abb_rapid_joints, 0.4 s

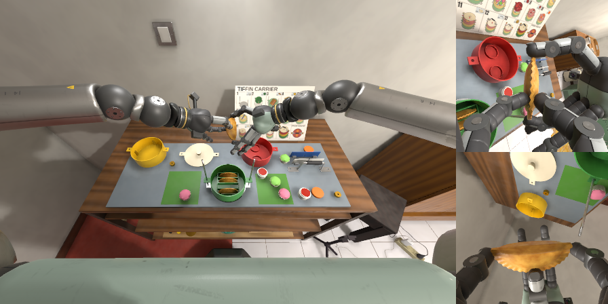R joints 92 55 -93 117 -33 11 -36, 539 -26 307, 21 80 -57, -92 -4 -39, 85, tips 0 -52 145, 23 88 139, 0 50 146, -23 92 138. L joints 109 52 -113 125 -20 -2 -116, 528 6 323, 34 -76 -55, -30 -64 71, 5, tips 0 11 145, 23 -95 136, 0 -12 147, -23 -93 137. Torso joints 796. Base. Head 0 52. Camera 130 0 695, 61 0 -79, 0 -100 0
T_ROB_R: MoveAbsJ [91.7,54.6,-93.3,116.7,-33.0,11.0,-36.3], vmax, fine, tool0;
T_ROB_R: g_MoveTo 84.7;
T_ROB_R: Set_thumb [0.0,-52.3,144.8];
T_ROB_R: Set_index [23.0,87.7,139.3];
T_ROB_R: Set_middle [0.0,50.1,146.1];
T_ROB_R: Set_ring [-23.0,91.9,137.7];
T_ROB_L: MoveAbsJ [108.8,52.1,-113.2,125.2,-20.2,-2.1,-115.6], vmax, fine, tool0;
T_ROB_L: g_MoveTo 5.0;
T_ROB_L: Set_thumb [0.0,11.0,145.3];
T_ROB_L: Set_index [23.0,-95.2,135.6];
T_ROB_L: Set_middle [0.0,-11.6,146.7];
T_ROB_L: Set_ring [-23.0,-93.4,136.6];
Set_torso [795.8];
Set_base [0.0,0.0,0.0];
Set_head [-0.1,52.0];

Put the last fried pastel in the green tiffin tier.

T_ROB_R: g_MoveTo 96.7;
T_ROB_R: Set_thumb [0.0,-58.3,144.8];
T_ROB_R: Set_index [23.0,97.4,133.3];
T_ROB_R: Set_middle [0.0,56.1,146.1];
T_ROB_R: Set_ring [-23.0,100.3,131.1];
T_ROB_L: g_MoveTo 0.0;
T_ROB_L: Set_thumb [0.0,6.1,143.4];
T_ROB_L: Set_index [23.0,-95.0,136.0];
T_ROB_L: Set_middle [0.0,-3.2,143.4];
T_ROB_L: Set_ring [-23.0,-89.4,138.6];
Set_head [0.0,52.0];
